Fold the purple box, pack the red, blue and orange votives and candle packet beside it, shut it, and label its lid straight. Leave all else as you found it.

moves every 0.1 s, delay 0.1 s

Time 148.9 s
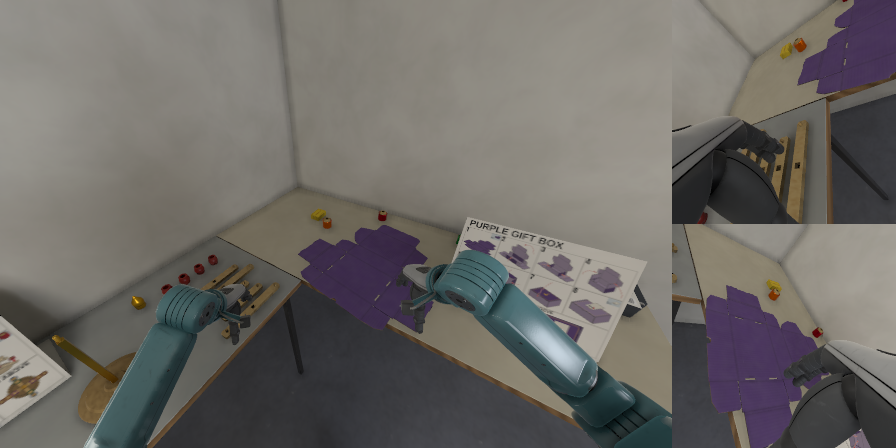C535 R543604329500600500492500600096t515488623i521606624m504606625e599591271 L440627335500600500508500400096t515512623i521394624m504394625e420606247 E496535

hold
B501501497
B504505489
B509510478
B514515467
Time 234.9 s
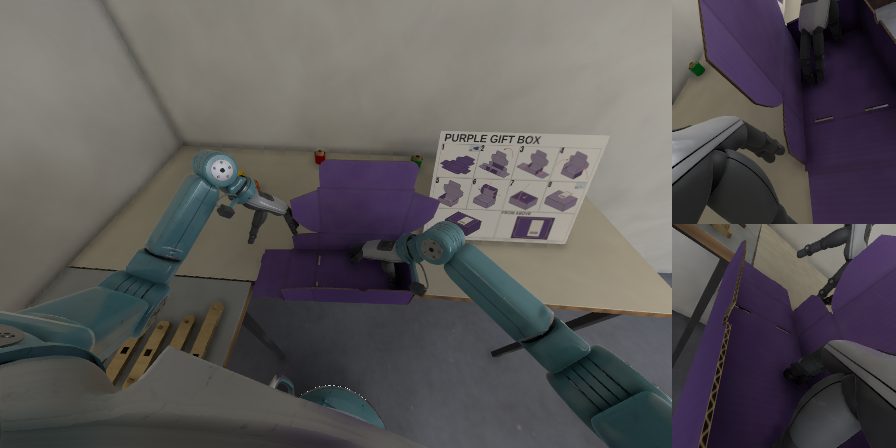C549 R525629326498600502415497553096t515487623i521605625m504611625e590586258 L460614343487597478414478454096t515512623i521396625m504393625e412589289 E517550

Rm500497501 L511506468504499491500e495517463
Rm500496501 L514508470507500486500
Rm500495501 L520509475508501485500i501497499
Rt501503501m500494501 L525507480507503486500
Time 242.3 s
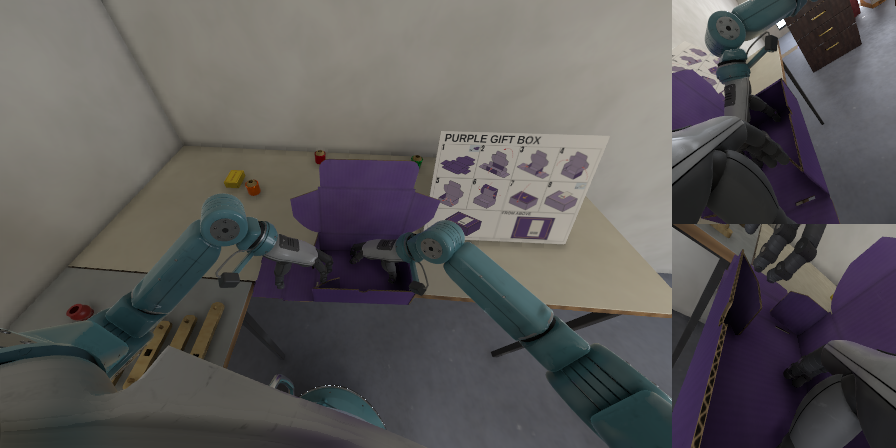C549 R525628326498600502415498553096t516491623i521605625m504605625e590585258 L482609309504600492403502476079t515502624i521412626m504405625e407595272 E517550

L490492509508492486500t500495500i500502500m500505500
Rm499502501 L490495512508492486500t500496500m500503500
L488496511507492486500i500502500m500502500
Rm499503501 L487496507507492486500t500488500i500508500m500504500
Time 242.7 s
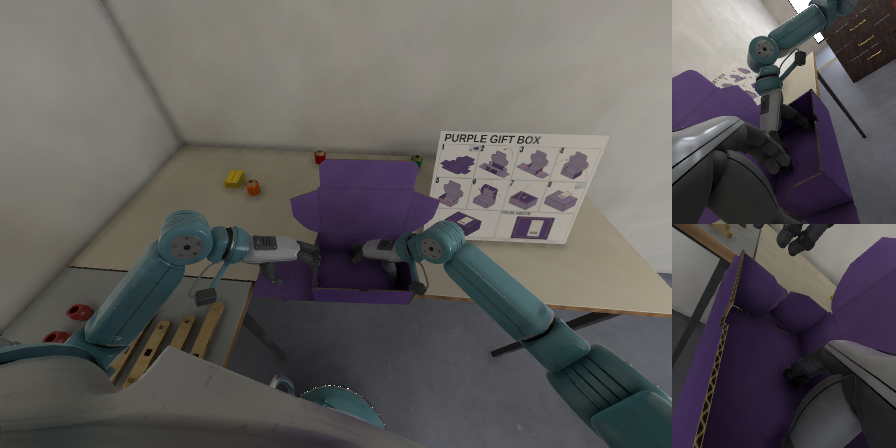C549 R525628326498600502415497552096t516491622i521605625m504605625e590585258 L478604313526596508410527466065t515494625i521415625m504413625e400594253 E517550

L487498504508492486500t500498500i500501500m500501500
Rm499503500 L489499499508492486500t500491500i500505500m500504500
L490501494508492486500t500505500i500495500m500499500e511497450
L490508490506491490500t500504500e515495449
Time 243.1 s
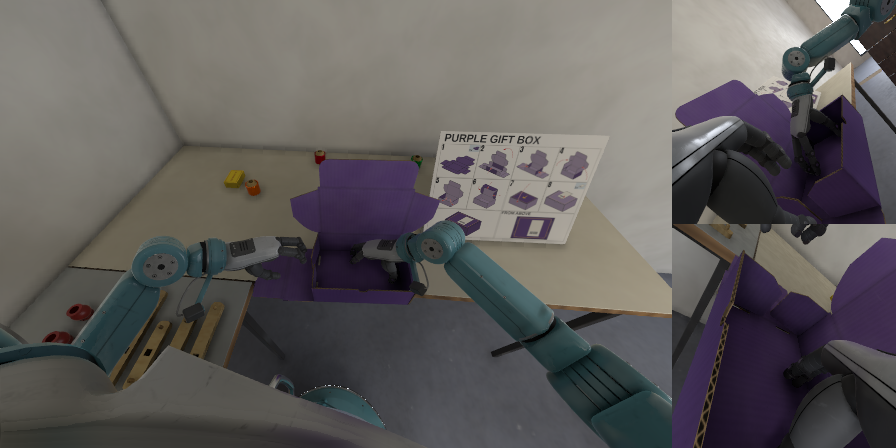C549 R525628326498600502415497552096t515491622i521605625m504606626e590586258 L474602314544587522422549460054t515487625i521419626m504416625e402593233 E517550

Rm499504500 L490517486503489495500
L492530484500488499500
L494543484498487503500
L496552489498488503500e515491472
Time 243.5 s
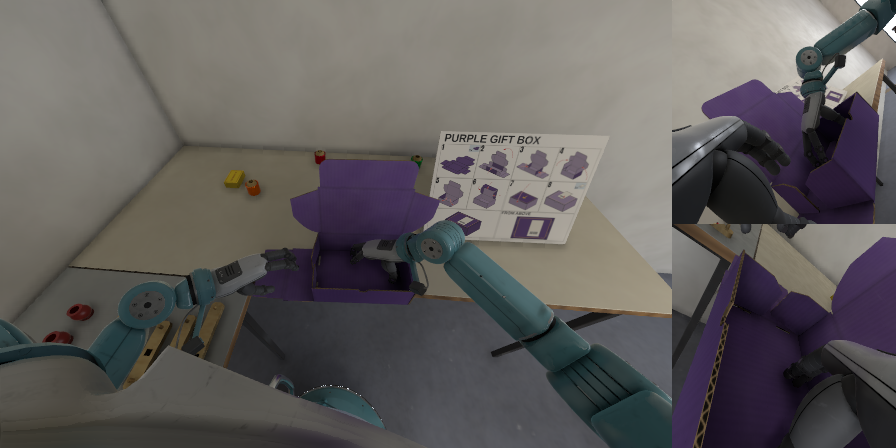C549 R525628326498600502415498552096t515492622i521605625m504606625e590585258 L470611308545583532433555451062t515491625i521415626m504414625e410589214 E517550

L498554496499491501500e504495489
L499544508500494499500e501504506
L501526520501497499500
L502507527
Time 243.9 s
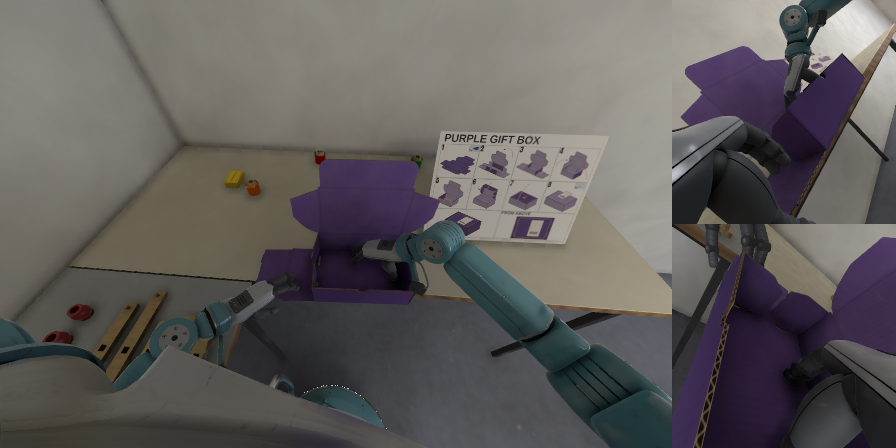C549 R525629326498600502415498552096t515492622i521605625m504606625e590585258 L469631308540584537439554442062t515491625i521415625m504414625e412590214 E517550

L501493526500499500500
L498479518502501497500
Rm500504500 L494466508505504494500
Rt502500500 L492458501507506492500e483491501
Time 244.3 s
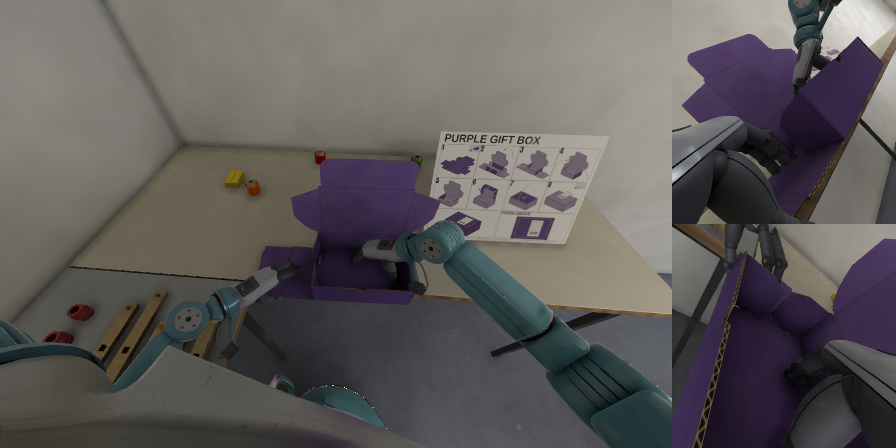C549 R525629327499600502415498553096t516492623i521605625m503609625e590585258 L469626317543582539440558444064t516493625i521415625m504414625e409592220 E517550

L493456498508508491500e487493500
Rm502499501 L498456499507510492500
Rt501500500 L505456500504511495500t498498499
Rm502498501 L516460500502512497500
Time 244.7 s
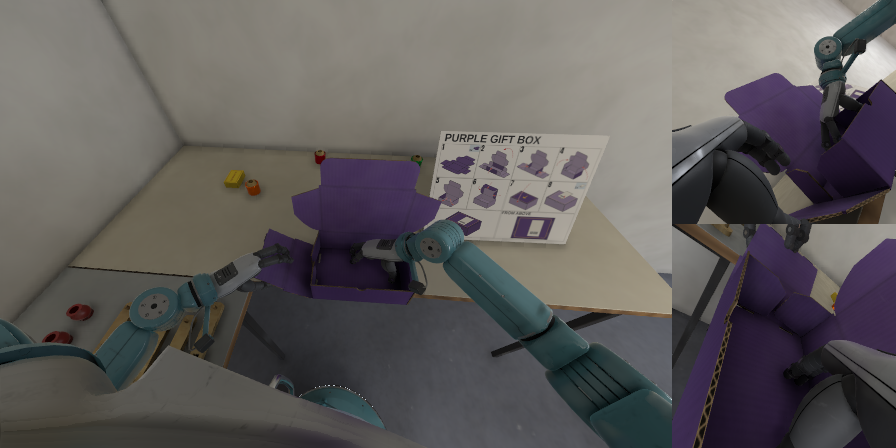C549 R525628327499600501415498553096t517492622i521605625m503610625e590585258 L467607316556572541441569458064t515493625i521415625m504414625e402589222 E517550

Rm502497501 L527467500501512498500t499497499
L535475500501511498500t500497500
Rm502496502 L540480499500511498500
Rt500501501m502495502 L543486499500511499500
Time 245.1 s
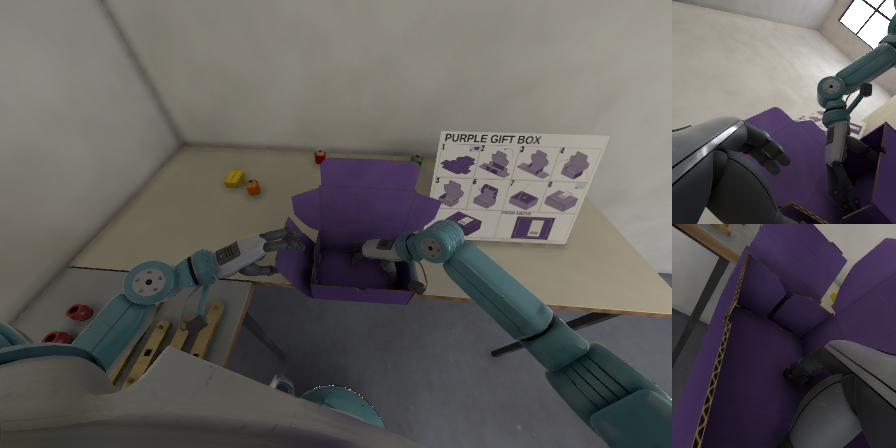C549 R525628327499600501415498553096t517492622i521605625m504610625e590585258 L477595316563570533437571468063t514493624i521415625m504414625e399590232 E517550

L544491499500511499500
Rm502494502 L534495499500508499500t501498501
Rt499501500
L504500500500501500500
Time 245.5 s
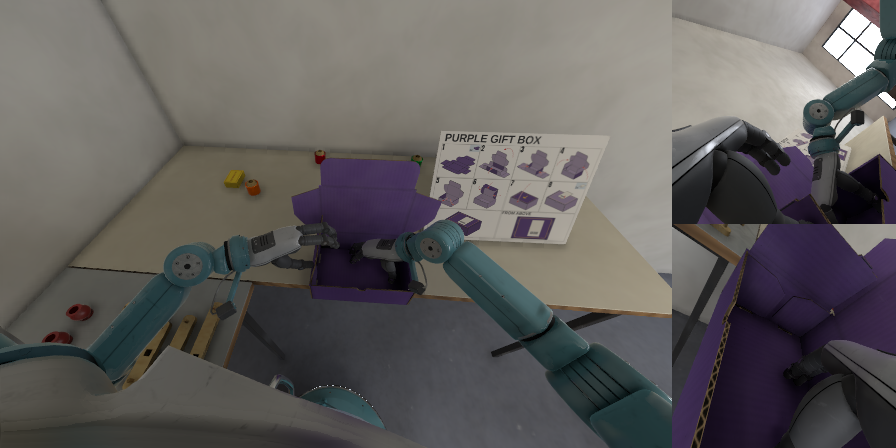C549 R525628327499600502415498553096t517491623i521605625m504609625e590585258 L494591315568569523434572477063t514492624i521415625m504414625e402595247 E517550

Rm502493501 Lt502497500
Rt499501500 Lt502497500
hold
Rt498502500m502492501 L488496501500500501500t502504500i500493500m500494500
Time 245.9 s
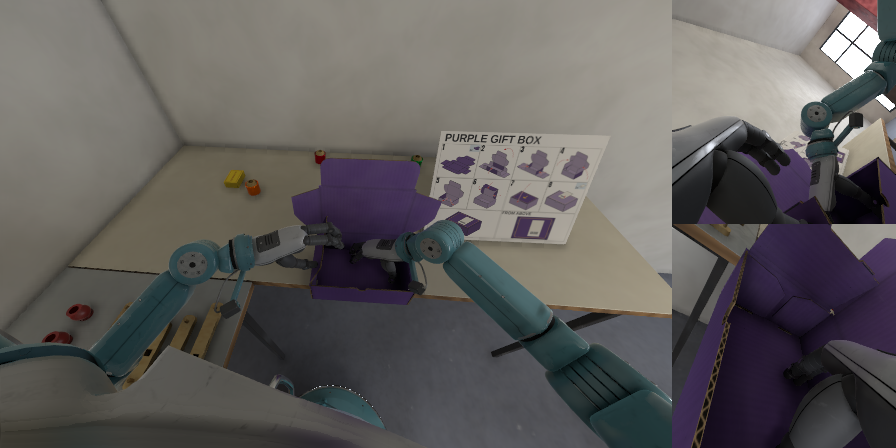C549 R525628327499600502415498553096t516491622i521605625m504609625e590585258 L495590314568570523434572478063t514492624i521415625m504414625e403596248 E517550

L467489503499500503500t503512500i500488500m500488500e479484495
Rm502492502 L451485504498500504500t503518499i500485500m500483500e471477491
Rm501492502 L447486504498500505500t502522496i500489499m500485500e472476489
L446494503498500506500t501516495i500492498m500490500
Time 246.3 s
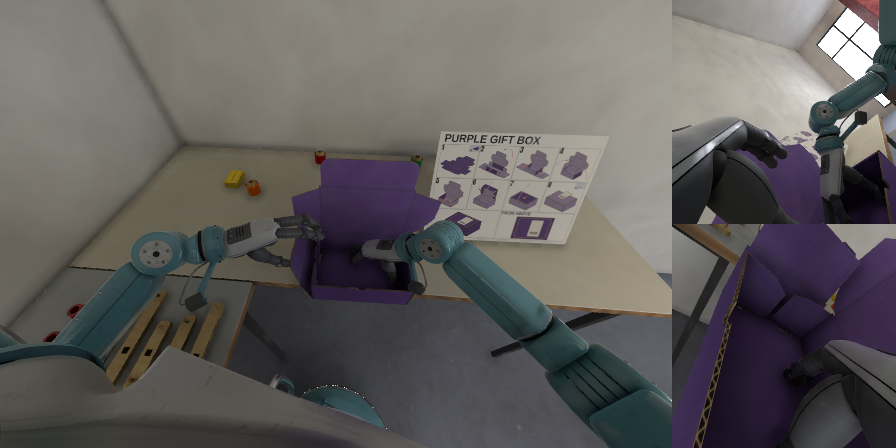C549 R525629327499600502415498553096t516491622i521605625m505606625e590586258 L478586316564574521430568477096t517509624i521399626m504398625e393588245 E517550

L446505502498501508500t499505499
L446513501497501510500t498498501
L446517501496501511500t498495502
L447519500496502511500i500499500
